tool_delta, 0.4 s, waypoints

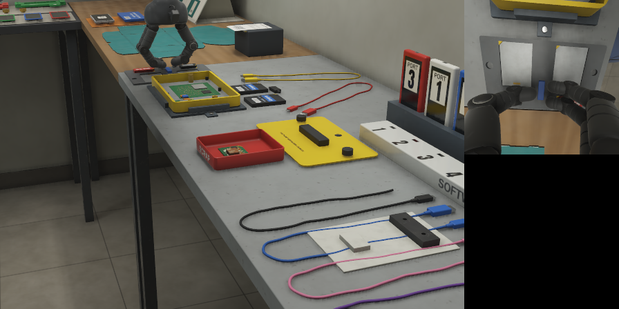R -170 409 1630, -1 100 -1, -95 -1 -33, 15, tips 0 -20 159, 15 18 160, -15 18 160. Base. Camera 1278, 0 37 93, 100 1 0

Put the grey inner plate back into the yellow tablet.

R499499509500500500499t500500500i500500500m500500500 B500500500
